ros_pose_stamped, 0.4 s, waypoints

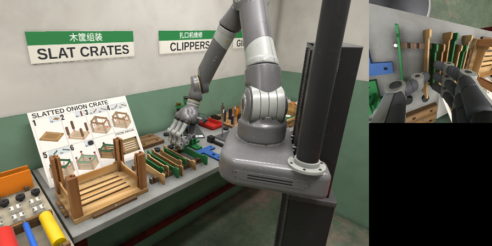R 398 -193 85, 21 35 -91, 47 79 40, 5, tips 0 -14 173, 30 15 177, 0 15 177, -30 16 177. Base. Camera 54 801 570, 29 -89 -34, -95 -31 0
pose: {position: {x: 0.3981, y: -0.1933, z: 0.0855}, orientation: {x: 0.260, y: 0.943, z: 0.199, w: 0.057}}
gripper: {position: 0.0053}
thumb: {thumb_x: 0.0000, thumb_y: -0.0136, thumb_z: 0.1732}
index: {index_x: 0.0303, index_y: 0.0146, index_z: 0.1767}
middle: {middle_x: 0.0000, middle_y: 0.0150, middle_z: 0.1770}
ring: {ring_x: -0.0303, ring_y: 0.0155, ring_z: 0.1771}
base: {forward: 0.0000, left: 0.0000, turn_left: 0.000}

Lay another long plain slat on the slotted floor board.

pose: {position: {x: 0.3993, y: -0.1918, z: 0.0663}, orientation: {x: 0.260, y: 0.942, z: 0.202, w: 0.058}}
gripper: {position: 0.0122}
thumb: {thumb_x: 0.0000, thumb_y: -0.0187, thumb_z: 0.1756}
index: {index_x: 0.0303, index_y: 0.0166, index_z: 0.1781}
middle: {middle_x: 0.0000, middle_y: 0.0169, middle_z: 0.1784}
ring: {ring_x: -0.0303, ring_y: 0.0158, ring_z: 0.1773}
